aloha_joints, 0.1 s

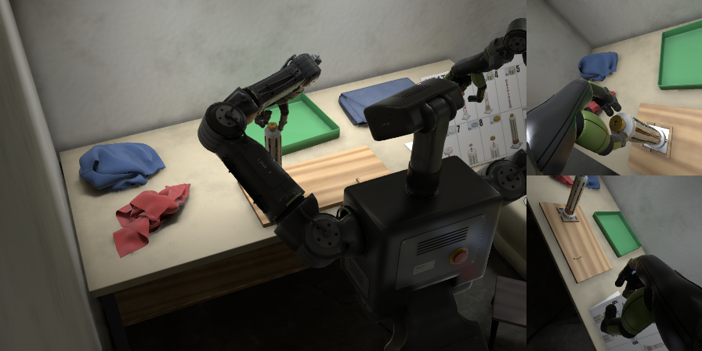R joints 126 83 -74 117 115 -95 10, 319 -317 330, 0 -1 -100, 83 56 0, 18, tips 17 23 107, 17 70 108, 7 43 74, -10 40 66, -22 39 59. L joints 123 25 -104 93 83 -98 102, 524 128 258, 1 -1 -100, -77 -63 0, 34, tips 15 -22 124, 24 -71 125, 6 -71 125, -10 -40 66, -22 -40 58. Torso joints 327. Base. Camera -787 631 1180, 74 -27 -62, -37 -93 -4
[2.151, 0.429, -1.808, 1.626, 1.457, -1.708, 1.778, 0.35, 0.015, -0.022, 0.124, 0.024, -0.071, 0.125, 0.006, -0.071, 0.125, -0.010, -0.040, 0.066, -0.022, -0.040, 0.058, 2.197, 1.443, -1.297, 2.039, 2.013, -1.666, 0.177, 0.19, 0.017, 0.023, 0.107, 0.017, 0.070, 0.108, 0.007, 0.043, 0.074, -0.010, 0.040, 0.066, -0.022, 0.039, 0.059, 0.327, 0.000, 0.000, 0.000]

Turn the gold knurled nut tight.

[2.219, 0.236, -1.992, 1.400, 1.688, -1.832, 2.109, 0.36, 0.015, -0.022, 0.124, 0.024, -0.071, 0.125, 0.006, -0.071, 0.125, -0.010, -0.040, 0.066, -0.021, -0.039, 0.059, 2.196, 1.445, -1.298, 2.040, 2.014, -1.664, 0.177, 0.19, 0.017, 0.023, 0.107, 0.017, 0.070, 0.108, 0.007, 0.043, 0.074, -0.010, 0.040, 0.066, -0.021, 0.039, 0.059, 0.328, 0.000, 0.000, 0.000]
